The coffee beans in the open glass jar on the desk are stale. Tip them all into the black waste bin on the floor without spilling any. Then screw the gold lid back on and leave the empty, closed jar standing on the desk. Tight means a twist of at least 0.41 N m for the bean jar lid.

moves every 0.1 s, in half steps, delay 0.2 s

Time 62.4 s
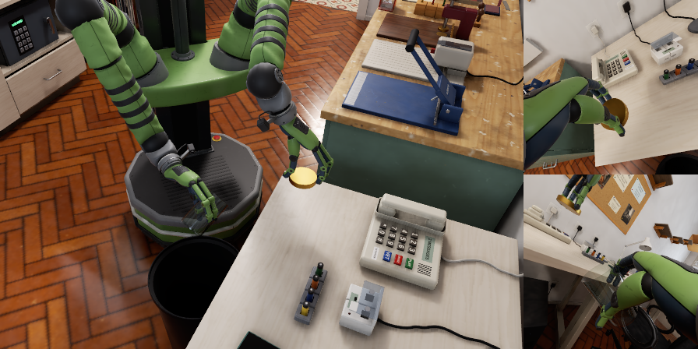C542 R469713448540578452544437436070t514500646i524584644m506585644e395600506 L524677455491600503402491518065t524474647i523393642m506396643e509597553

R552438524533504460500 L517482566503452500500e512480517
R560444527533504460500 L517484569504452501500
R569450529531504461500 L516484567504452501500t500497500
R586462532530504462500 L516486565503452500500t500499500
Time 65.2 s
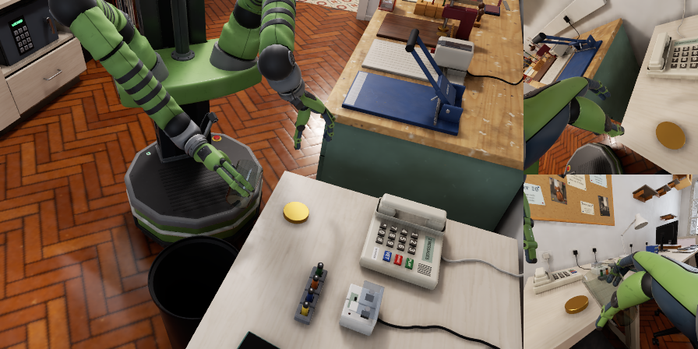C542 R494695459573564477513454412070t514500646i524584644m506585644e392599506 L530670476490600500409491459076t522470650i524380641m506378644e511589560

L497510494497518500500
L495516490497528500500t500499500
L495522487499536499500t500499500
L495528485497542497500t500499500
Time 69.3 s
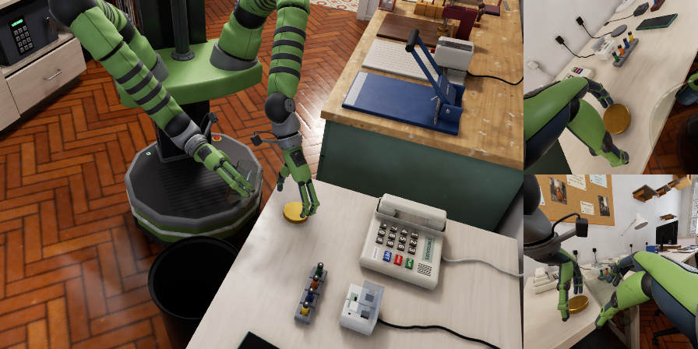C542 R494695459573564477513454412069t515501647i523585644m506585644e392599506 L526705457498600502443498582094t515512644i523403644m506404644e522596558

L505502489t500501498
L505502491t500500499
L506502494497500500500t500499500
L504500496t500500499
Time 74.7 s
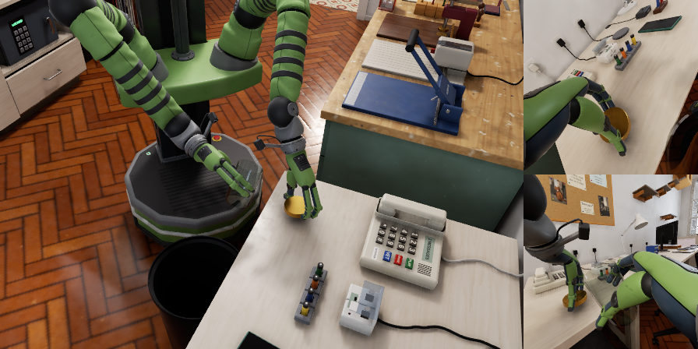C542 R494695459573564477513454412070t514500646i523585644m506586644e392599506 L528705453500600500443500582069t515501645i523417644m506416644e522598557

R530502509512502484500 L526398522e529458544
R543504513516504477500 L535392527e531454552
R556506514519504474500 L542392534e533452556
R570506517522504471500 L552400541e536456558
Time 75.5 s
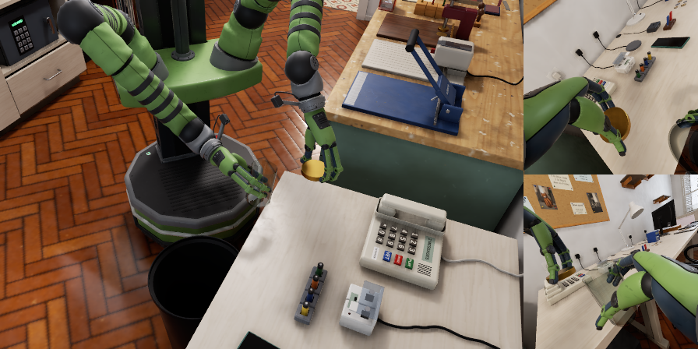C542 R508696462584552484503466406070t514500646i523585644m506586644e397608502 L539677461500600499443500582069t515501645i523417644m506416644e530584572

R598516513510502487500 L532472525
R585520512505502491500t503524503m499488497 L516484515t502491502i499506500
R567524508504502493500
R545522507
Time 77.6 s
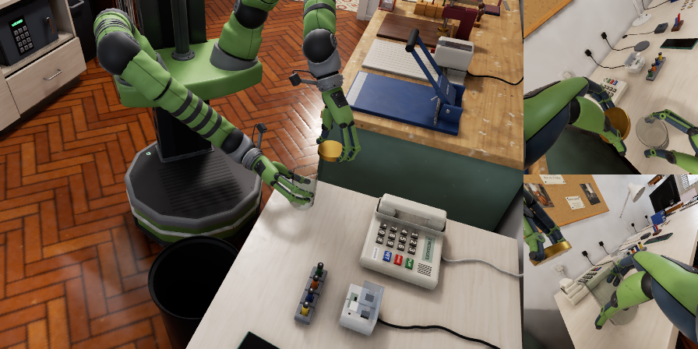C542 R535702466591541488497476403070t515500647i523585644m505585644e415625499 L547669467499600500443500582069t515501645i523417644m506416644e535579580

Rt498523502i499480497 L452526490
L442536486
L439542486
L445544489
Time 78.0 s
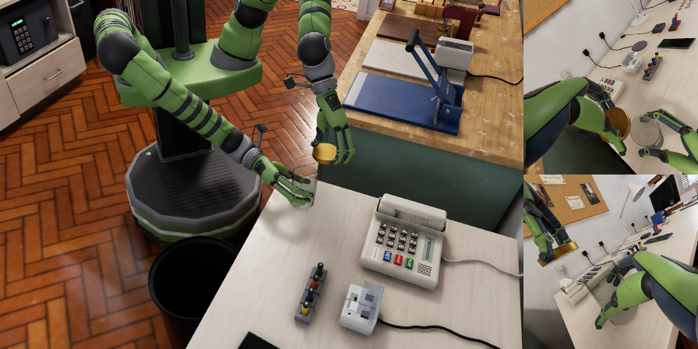C542 R535702466591541488497476403070t515500647i523585644m505586644e415625499 L543671466499600500443500582069t515501645i523417644m506416644e533580578

L456538491
L472528495
L484518499
hold
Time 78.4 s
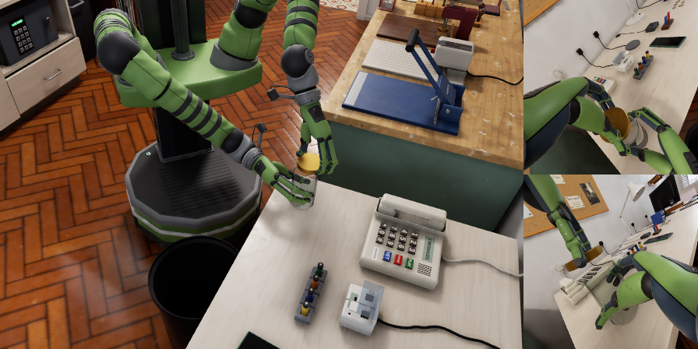C542 R535702466591541488498476403070t514500647i524585644m505586644e415625499 L534678464500600500443500582069t515501645i523417644m506416644e528581573

L499504501
hold
hold
hold
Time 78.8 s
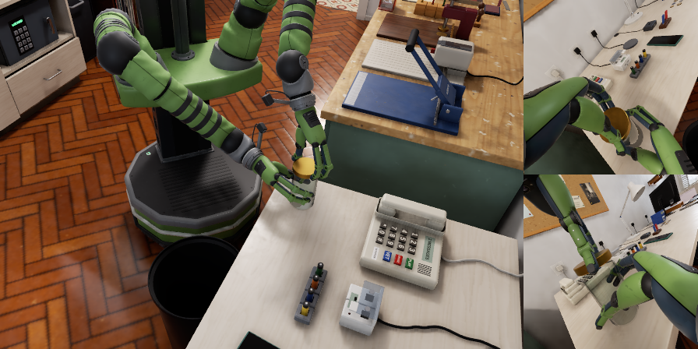C542 R535702466591541488498477403070t514500647i524585644m505586644e415625499 L532681464499600500443500582069t515501645i523417644m506416644e527582572

L499498501
L499500501
L499504501
L499508501
L500510503
L500510503
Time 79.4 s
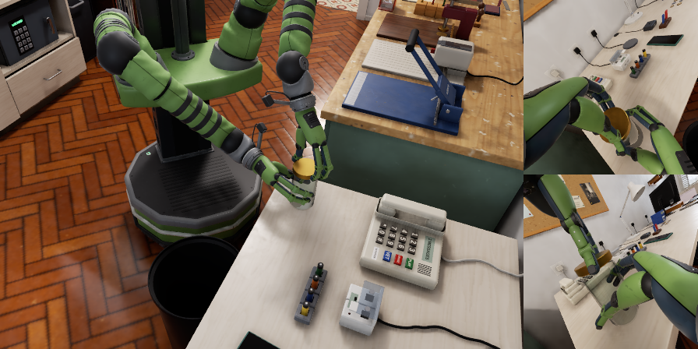C542 R535702466591541488498477403070t514500647i524585644m505586644e415625499 L532681464499600500443500582069t515501645i523417644m506416644e527582572

L500510503
L499510501
L499510501
L499508501
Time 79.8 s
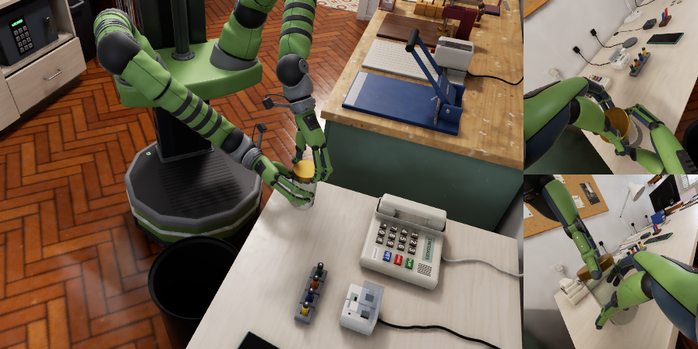C542 R535702466591541488498477403070t514500647i524585644m505586644e415625499 L532683464500600500443500582069t515501645i523417644m506416644e527583571

R499498501 L499498501
Rt497523502m501488498
hold
hold
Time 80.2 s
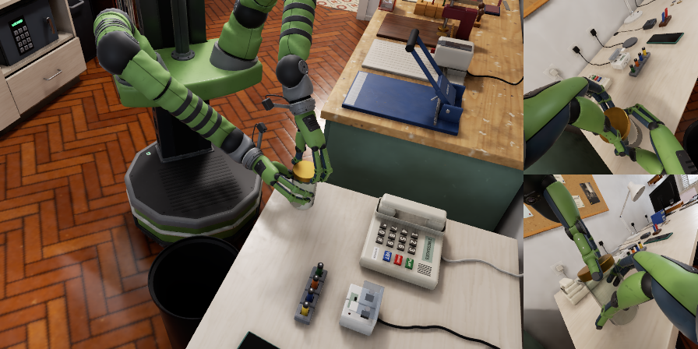C542 R535702466590541488498477403070t514500647i524585644m505586644e415625499 L532683464500600500443500582069t515501645i523417644m506416644e527583571

hold
hold
Rt500523502 Lt502489502i499507499
L499502501t502480503i499513498m500507499
L499504501t502470503i498519496m500510498
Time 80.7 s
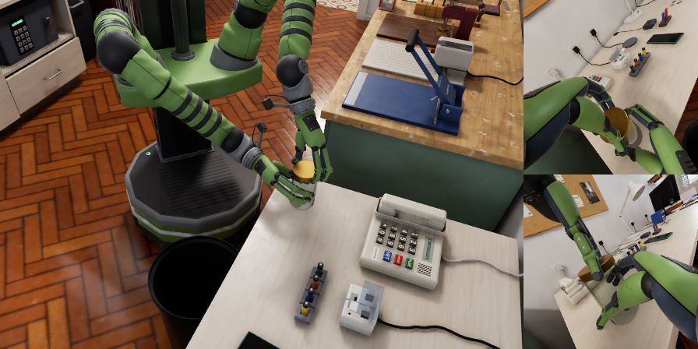C542 R536702466590541488498477403070t513501646i524585644m506586644e415624499 L532683464500600500443500582069t515501645i523417644m506416644e527583571

Li498520496
L500506503t501470503i498521496m500511498
Rt501524503 L500506503500512500500
L500506503501526499500
L502508504501548499500
L503508506500566500500
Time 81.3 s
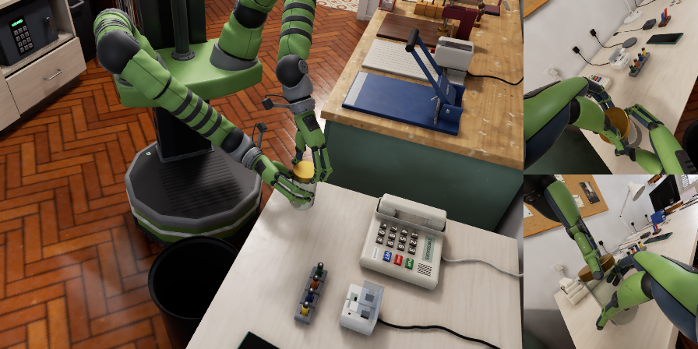C542 R535702466590541488498477403070t513500646i524585644m506586644e415624499 L532683463499600500444500583067t515499645i522418644m506417644e527583571

L503508506500578500500
L503506506500580500500
L504506504500578500500
L504508504499576501500
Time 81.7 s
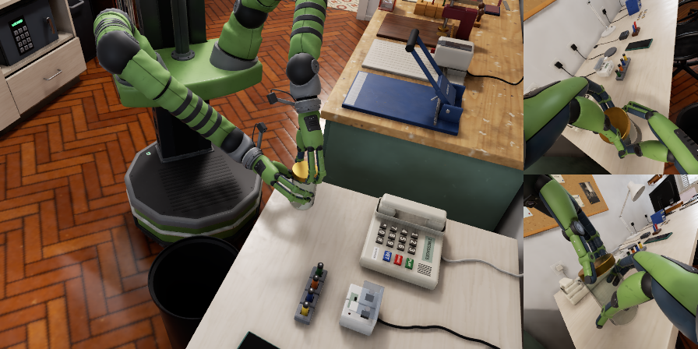C542 R535702466590541488498477403069t514502647i524585644m506586644e415624499 L532683464500600500472500596067t515499645i522418644m506417644e536585574

L506508503499576501500
L506508503499576501500
L506508503499580501500
L506508503499584501500
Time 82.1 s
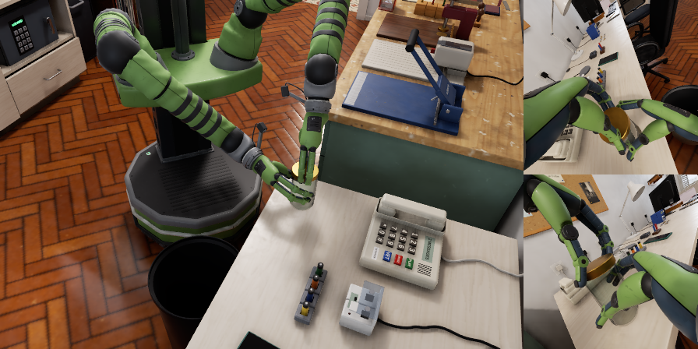C542 R535702466590541488497477403069t514502647i524585644m506586644e415624499 L532683464500600501515499599067t515499645i522418644m506417644e553596577

L506508503499588501500
L506508503499594501500
L504508501500598500500
Rt501521501i498479496m499487497 L504508501501600501500
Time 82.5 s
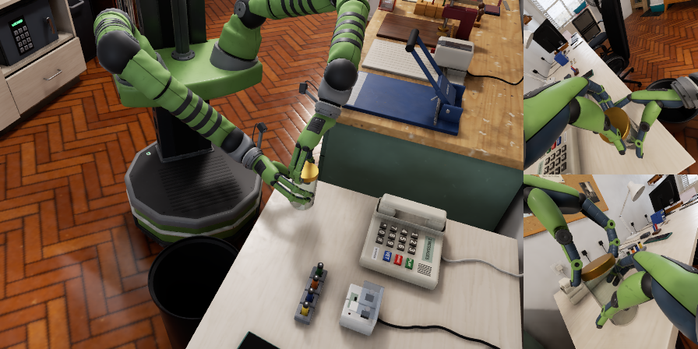C542 R535702466590541488498477403069t514502647i524585644m506586644e415624499 L533683464501600500557500582067t515499645i522418644m506417644e564613576

L503508500501600501500
L501508501501598501500
L500506500499582501500
L499506501501564501500
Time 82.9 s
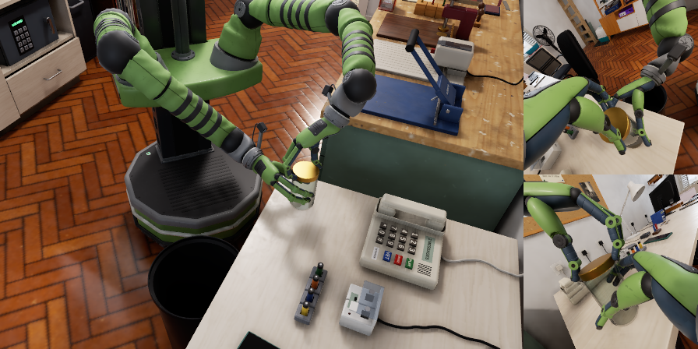C542 R535702466590541488498477403071t514500646i523585644m506586644e415624499 L534683464501600500591499541067t515499645i522418644m506417644e560627565

L499506501501540501500
hold
L499506504
hold
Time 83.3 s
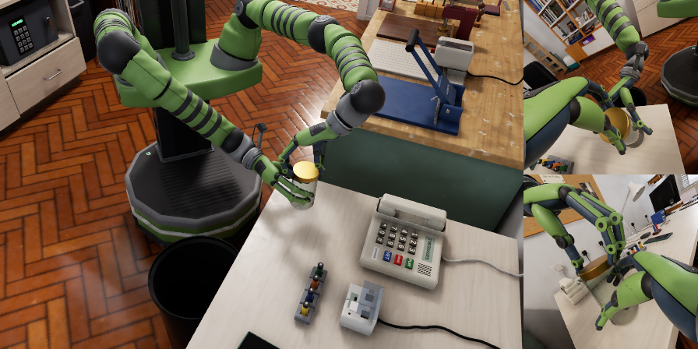C542 R535702466590541488498477403071t514499646i523585644m506586644e415624499 L534683463500600500600500503067t515499645i522418644m506417644e547634553

hold
hold
L499502504
L499498504t500471503
L499496504
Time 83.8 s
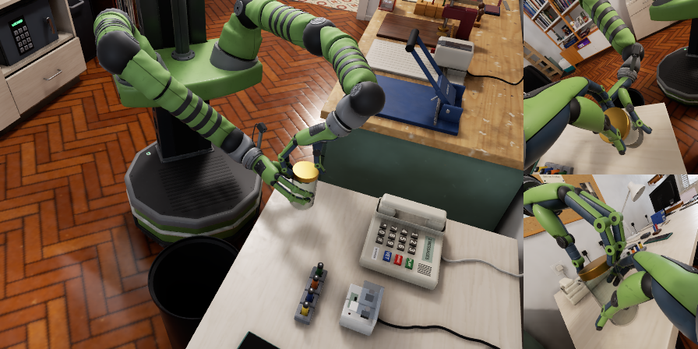C542 R535702466590541488498477403071t514499646i523585644m506586644e415624499 L534683463500600500600500500067t515499645i522418644m506417644e545634552

L500492506
L500490506
Rt500525503m500488497 L500490506
hold
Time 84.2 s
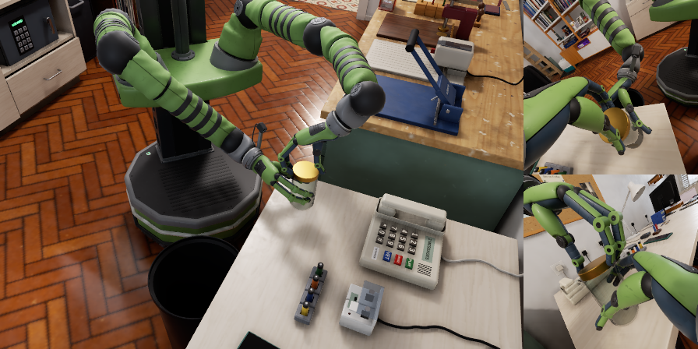C542 R535702466590541488498477403071t514499646i523585644m506586644e415624499 L534683464500600500600500500067t513499645i522418644m506417644e545634552

Lt503471503i499520496
hold
hold
L499496501
hold
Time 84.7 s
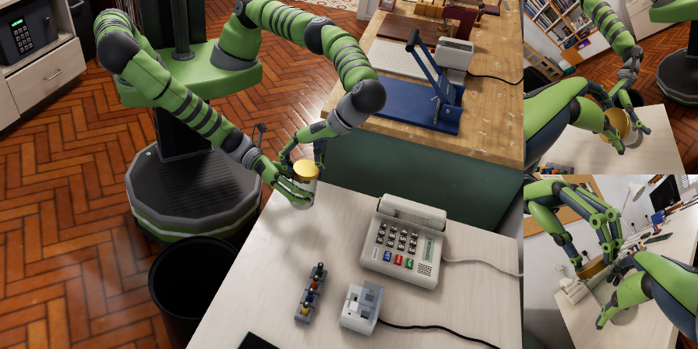C542 R535702466590541488498477403070t514500646i523585644m506586644e415624499 L534682464500600500600500500066t514499645i523418644m506417644e545633552

L497494503
L499494504
hold
L499498504
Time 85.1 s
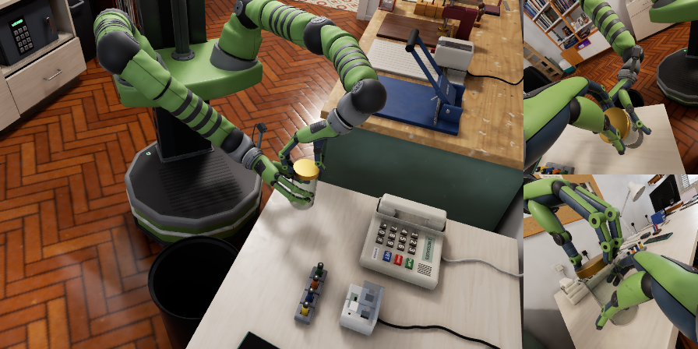C542 R535702466590541488498477403070t514500646i523585644m506586644e415624499 L534682464500600500600500500066t514499645i523418644m506417644e545633552

Lt504471503
L497502503
hold
L499502501
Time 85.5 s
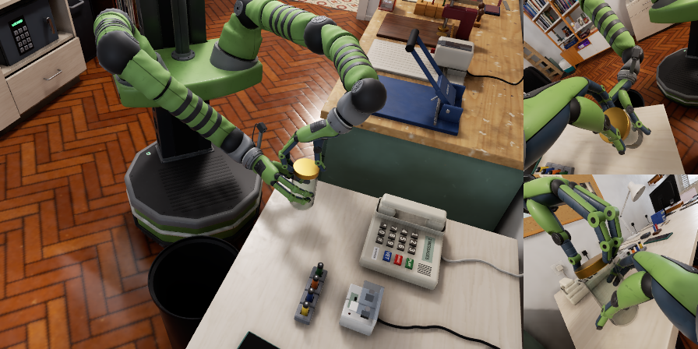C542 R535702466590541488498477403070t514500646i523585644m506586644e415624499 L534681464500600500600500500066t515499645i523418644m506417644e546633553

L500502503
L500502503
L499502504
L497502503
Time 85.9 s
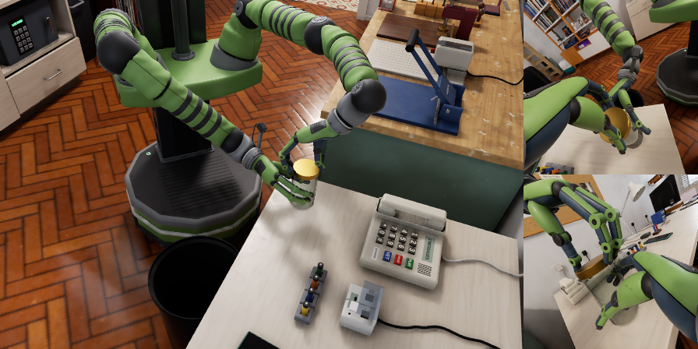C542 R535702466590541488498477403070t514500646i523585644m506586644e415624499 L534682464500600500600500500066t516499645i523418644m506417644e546633552

L497502503
L499502501
L499504501
hold
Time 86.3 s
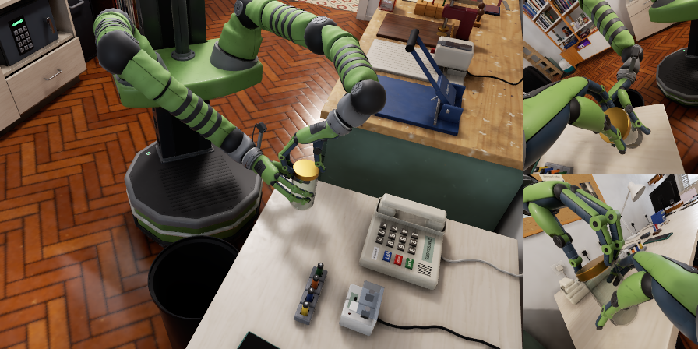C542 R535702466590541488498477403070t514500646i523585644m506586644e415624499 L534683464500600500600500500066t516499645i523418644m506417644e546633553

L497504503t501472503
hold
L499504504
hold
